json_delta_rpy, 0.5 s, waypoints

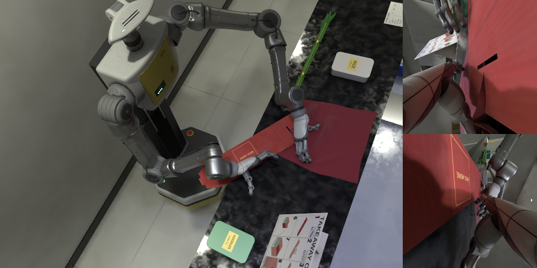R 636 -159 10, 76 -10 -65, 18 98 6, 104, tips 6 -39 114, 29 143 111, 7 143 112, -12 143 108. L 768 64 -4, 71 2 -71, -9 99 -6, 104, tips 6 40 114, 25 -142 112, 7 -143 112, -11 -143 108. Base. Camera 846 -624 1451, -34 33 -88, 88 45 -17

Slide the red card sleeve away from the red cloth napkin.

{"right": {"position": {"x": -22.6, "y": 1.6, "z": 0.3}, "rotation": {"roll": -0.3, "pitch": -0.4, "yaw": -21.0}, "thumb": {"thumb_x": 0.0, "thumb_y": -0.2, "thumb_z": -0.2}, "index": {"index_x": -3.3, "index_y": -0.1, "index_z": 0.1}, "middle": {"middle_x": 0.0, "middle_y": -0.8, "middle_z": 1.6}, "ring": {"ring_x": 0.0, "ring_y": 0.3, "ring_z": -0.4}}, "left": {"position": {"x": 1.2, "y": 1.6, "z": -7.3}, "rotation": {"roll": 0.5, "pitch": -0.3, "yaw": -0.1}, "thumb": {"thumb_x": 0.0, "thumb_y": -2.0, "thumb_z": 1.0}, "index": {"index_x": 5.4, "index_y": 5.4, "index_z": 3.2}, "middle": {"middle_x": -0.1, "middle_y": 0.3, "middle_z": -0.2}}, "base": {"forward": 0.5, "left": 0.4, "turn_left": 0.0}}
